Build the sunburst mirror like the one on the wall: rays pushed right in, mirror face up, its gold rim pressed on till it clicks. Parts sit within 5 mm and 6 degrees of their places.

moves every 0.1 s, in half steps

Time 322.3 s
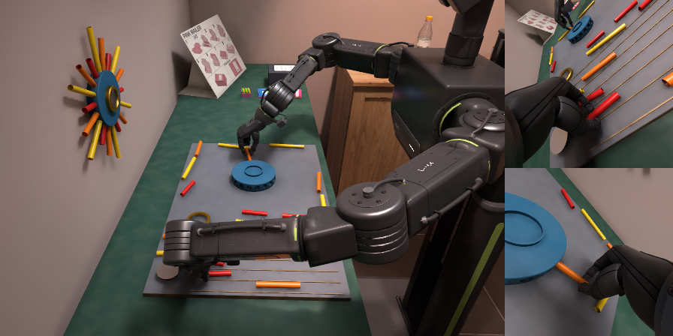C533 R497651503500600500401500487000t514531605i514548606m505537556r492535550l482534545e564588566 L477653384500600500501500400005t513474604i513448605m505464563r492466556l482467550e546590353

L502502498t499496500i500504500
Li500504500
Lt500499500i500501500
Lt501495498i501505498m500500498r500500498l501500499
Li501505498m500500497l501500498
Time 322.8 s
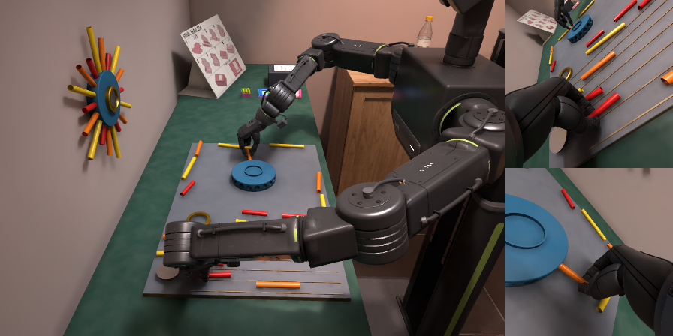C533 R498651502500600500401500488000t514531605i514548606m505537556r492535550l482534545e563588566 L477653384500600500501500400002t513472604i513451605m505463562r492466555l482467550e545590353

R502500496 Lt501493498i501507498r500500497
R503500488 Lm500500497l500500498
R504500482 Lt501494499m500500497r500500498l500500498
R504498478 Lr500500498
R504498480t501504499i500496499 L502492502e496490504
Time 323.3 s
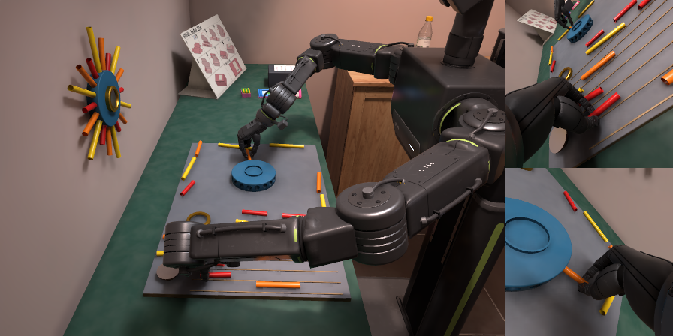C533 R498651500500600500401500488000t514531605i514548606m505537556r492535550l482534545e562588565 L477653384500600500501500400000t513471604i513452605m505463558r492466552l482467546e545590353

Rt500501500i500499500 L503478506m500500498r500499498l500499499
R503498492t500499500i500501500 L502462524500498500500
Rt500498500i500501500 L499450556500494500500
Rt500498500i500502500 L498450593500490500500
Rt501497500i500503500 L497456621500488500500e480470526
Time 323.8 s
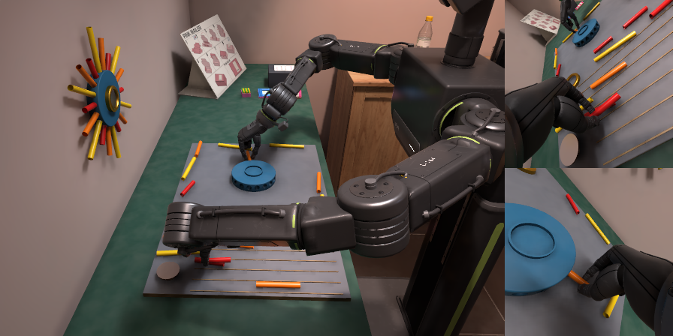C533 R498650498500600500401500488003t513529605i514550606m505537556r492535550l482534545e561589564 L477647391500600499503499400000t513471604i513453605m505463556r492466550l482466545e545586353

R504492500t500496499i499504499m500500502r500500502l500500501 L496466639500486502500
R506480495500498500500l500500502 L497476647502486500500
R514466475500486500500t499498500 L495484649502486500500
R527458443500470500500m500500502r500500502l500499503 L495490649502486500500e460488570
R542458408500452500500t500498500i500502500 L495494651502486502500
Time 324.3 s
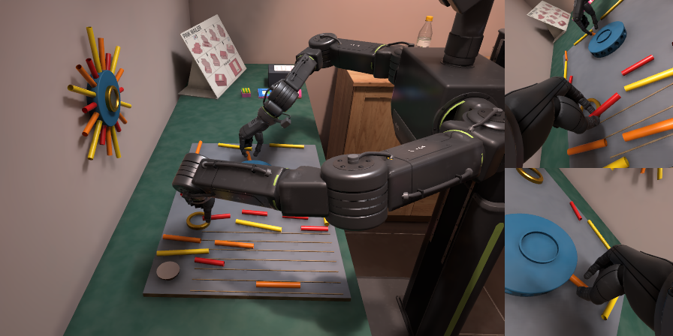C533 R500646495500600500402500482009t513525605i513554605m505537558r492535552l482534547e560587564 L475642420501600499513499401000t513471604i513453605m505463556r492466550l482466545e539582363

R554468385500440498500t500499500m500500502l500499502e461484467 L495498651502486502500
R561478370500432498500m500500502r500500502l501499502e452488458 L495504651500486502500
R564486364498428498500m500500502l500500501e445488447 L495510649500484502500e465498607
R564490360498426500500 L497518643500486502500e472506611
R566494358498426500500m500500501r500499501 L496530633502486502500e480516610
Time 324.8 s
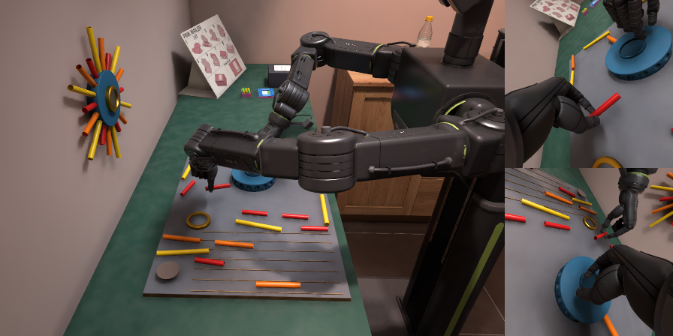C533 R511642469500600501420501440011t513524605i513556605m505537561r492535554l482533550e551584555 L473643450500600499523499403000t513471604i513453605m505463556r492466550l482466545e532580382

R568498358498426500500m500500501l501500500 L497538607502490502500
R568500357500426500500 L500542568
R566504358500426500500 L501534534500496502500
R566508356498426500500m500499501 L501522512
R564512360498430498500e451504380
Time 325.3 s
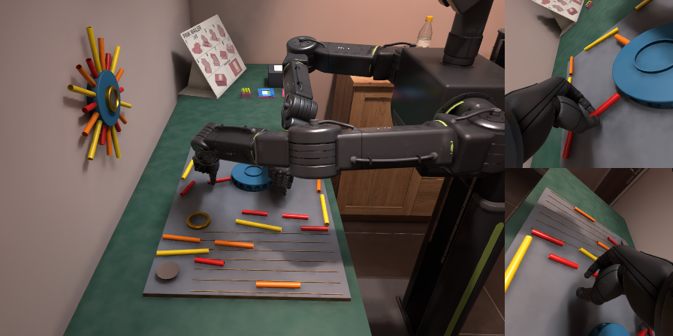C533 R524642441500600501460501408010t513524605i513556605m505537562r492534555l483533550e538584535 L472650465500600500528500404000t513471604i513453605m505463556r492466550l482466545e530585395

R563518368498432498500e459504381
R553524391498444500500
R537528422498460500500
R522524456498478500500
R510516479
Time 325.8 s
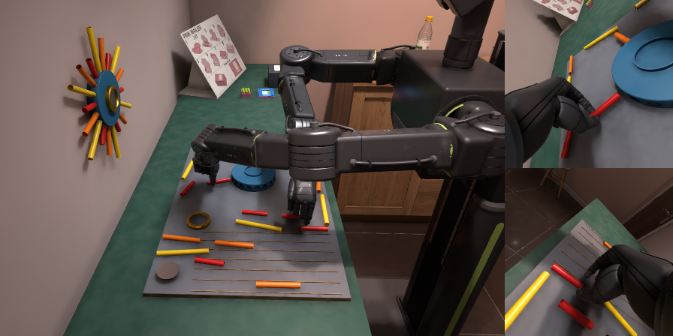C533 R533647422500600501494501400010t513524605i513556605m505536562r492534555l483533550e533586516 L472651464500600500528500404000t513471604i513453605m505463556r492466550l482466545e530585395

R505506493498496500500
R504502498
hold
R502500500
hold
R502508500 L504498504
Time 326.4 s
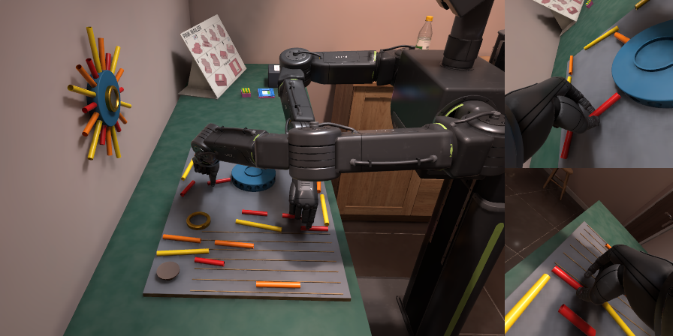C533 R534648420500600500497500400010t513524605i513556605m505536562r492534555l483533550e532587515 L472651465500600500528500404000t513471604i513453605m505463556r492466550l482466545e530585394

R502518500 L505498506
R504524498 L509500507
R502524496t500503500i500497500 L510500505
R501520494t500505500i500495500 L512498505
R502514496t500505500 L514498503
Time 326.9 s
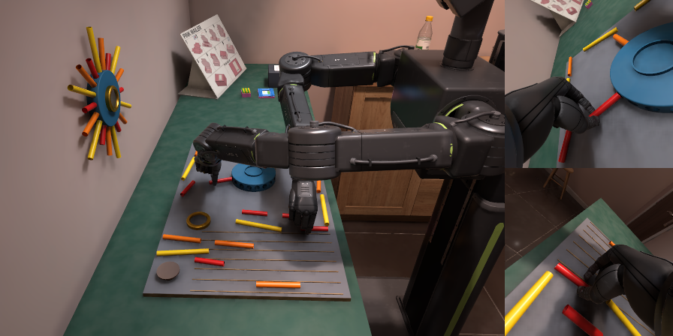C533 R534652419501600500497500400005t513527605i513553605m505536562r492534555l483533550e533589514 L474651466500600500528500404000t513471604i513453605m505463556r492466550l482466545e530585395

Rt500505500i500495500 L516498503500498500500
Rt499505500i500495500 L514498503
Rt499500500i500496500
Rt501504498i501495498m500500499 L506498501
Rt501506497i501494497m500500497r500500498l500500498
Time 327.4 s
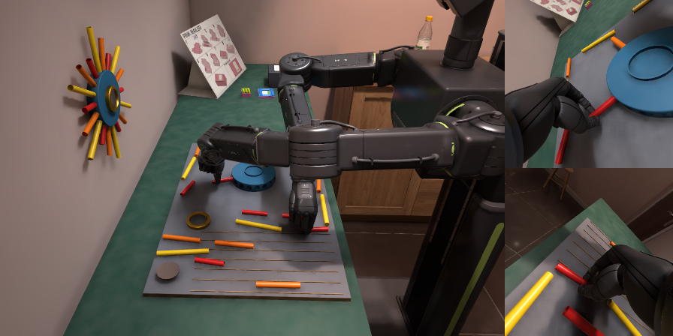C533 R534653419500600500497500400002t513529605i513549606m505536562r492534555l483533550e533590514 L476651466500600500529500404000t513471604i513453605m505463556r492466550l482466545e530584393

Rt501509498i501493498 Lt502494498i501504499l500500499
Rm500500497r500500497l500500498
Rt500507499m500500497l500500498
Ri501493498r500500498l500500498 L506498501
Rm500500498r499500498 L512500503
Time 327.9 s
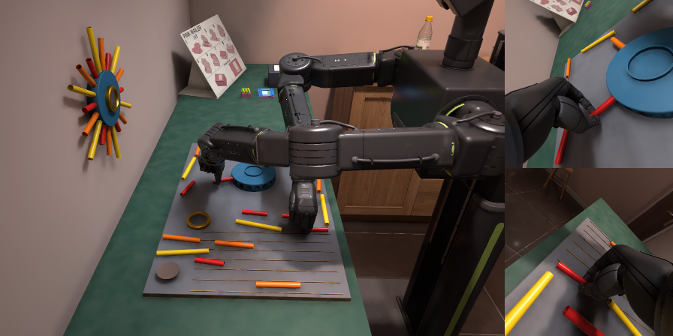C533 R534653419500600500497500400000t513531605i513549606m505537558r492534552l482533547e533590514 L476651466500600500529500404000t514470604i514452606m505463556r492465550l482466545e530584393

R502500500 L518498504
L523498506
R502492502500502502500m500501499r500501499l500501499 L523498506t500497499i500503499
R503478506500504502500 Lt499500500i500501500
R502464518502522500500 L510498503t500501500i500499500
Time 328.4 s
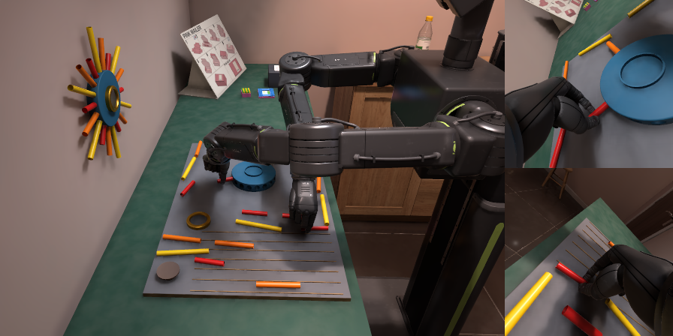C533 R534651419500600500495500400000t513531605i513549606m505537556r492534550l482534545e533589514 L479651467500600500529500404001t513471604i514451606m505463556r492465550l482466545e530582392

R500454540506550499500 Lt500502500i500498500
R499454560508576499500 Lt501502500i500497500
R499460576508596499500 Lt501503500i500497500
R497470585508608497500 L502490500i500497500
R496478587508612495500e507482534 L502478496t499501500i499497500m500501503r500500502l500501502
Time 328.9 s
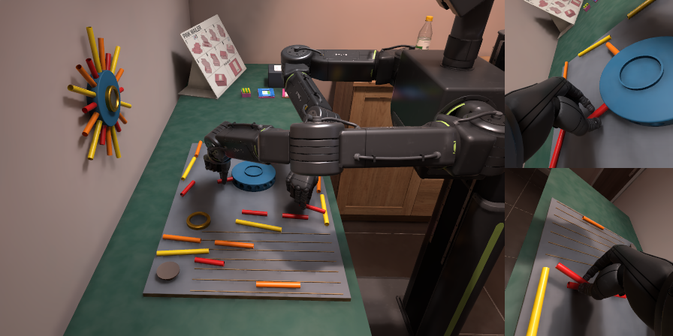C533 R533644433504600505442506419000t513531605i513549606m505538556r492535550l482534545e534586523 L480650467500600500529500404007t514474604i514448606m505463556r492465550l482466545e530582392

R496484589508614495500e503450516 L494464476500504504500i499498500m500500504r500501504
R496488589507614493500e502412500 L481454443499512508500t499500500m500500504
R496492591505614493500e505392490 L468454408497520514500t500502500i500498500m500499503r500500503l500500501
R496494591505614492500e510382479 L459464381496526520500t500502500m500500502r500500502l500500501
R496496593505614492500e516382475 L454476366496530524500m500500502l500500501
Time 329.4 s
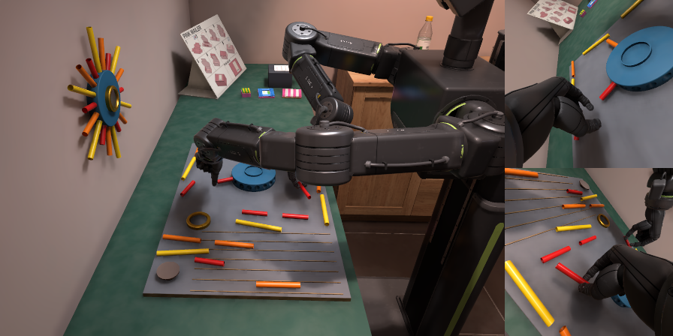C533 R533642451513599501402513484000t513531605i513549606m505538556r492535550l482534545e535571524 L474642453491600499518500402009t513476604i513445606m505463561r492466555l482467547e532579383

R496498595503614492500e524384472 L451488356496532524500l500500501
R496500595503614492500e528390473 L449498354498532524500l501501503
R496502597501614490500e534400473 L449504354498532524500
R496504597499616490500e532416481 L451512358500530526500
R496508597497616492500e526444500 L454520366500528524500
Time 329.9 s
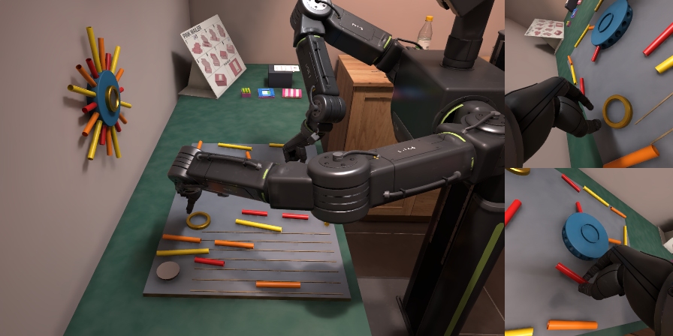C533 R532643469516598489421520558000t513531605i513549606m505538556r492535550l482534545e541550520 L463643423474597502496501400010t513476604i513444606m505464562r492466555l482468550e536585369

R498516593495612492500e516480523 L462528389500524520500
R500528590495608494500e508510539 L473532424499518514500
R501536574495588494500e500526540 L486528459
R503542552498560496500
R503536530500534498500
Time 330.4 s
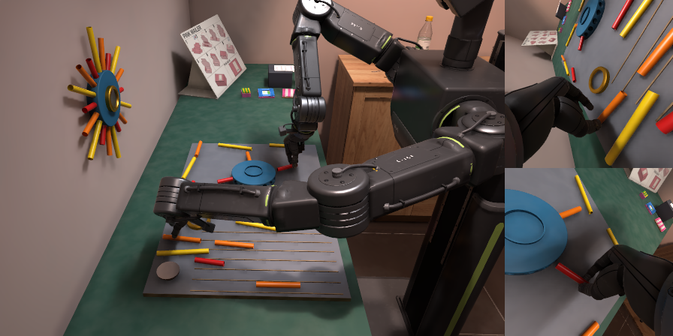C533 R531649483509597477470525592000t513531605i513549606m505538556r492535550l482534545e543550526 L458648411467594505486500401010t513476604i513444606m505464562r492466555l482468550e537592368

L502502498500500502500
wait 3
R502500500
hold
hold
R498498500 L504506502
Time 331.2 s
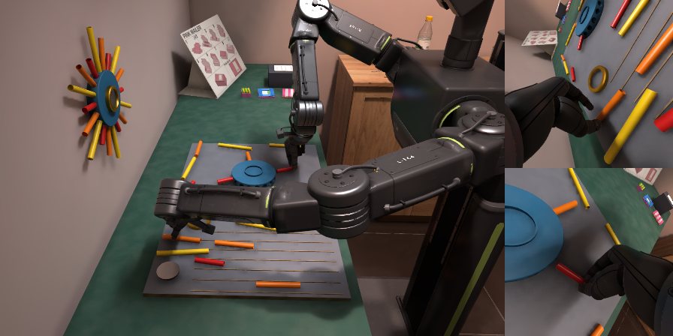C533 R531651484508597477474524594000t513531605i513549606m505538556r492535550l482534545e541552526 L458648411466594505486500401010t513476604i513444606m505464562r492466555l482468550e537592368

R494498501 L504516502
R490498499 L504522502498500500500
R486498497 L504522500t500498500i500504499
R486498495 L504518500t500496500i500506499
R488498495500502500500 L504512502i500505500
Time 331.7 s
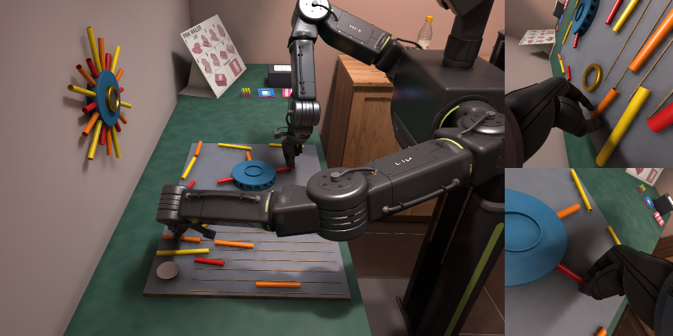C533 R528651484508597477474524594000t513531605i513549606m505538556r492535550l482534545e541552526 L458652411466594504486500401007t513475604i513447605m505464562r492466555l482468550e537594369

R492500497 L502506502t500496500i500504500
R496500498 L502502502t500496500i500504500
Rt501506498 Li501505500
Lt500498499i500503499
Lt500495498i501506498m500500498r500500498l500500498
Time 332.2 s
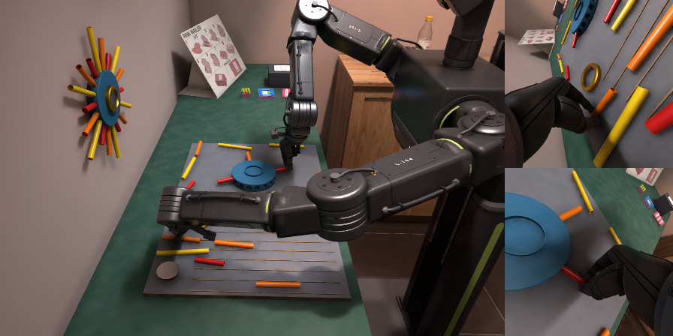C533 R527651483508597477475524594000t513531605i513549606m505538556r492535550l482534545e541553525 L458653411466594505486500401002t513472605i513451606m505463562r492466555l482468550e537595369

Lm500500497
Lt500493498i501507498r500500497
Lm500500497l500500498
R496498498 Lt501494499m500500497r500500498
R488498497 L502498500r500500498l500499498
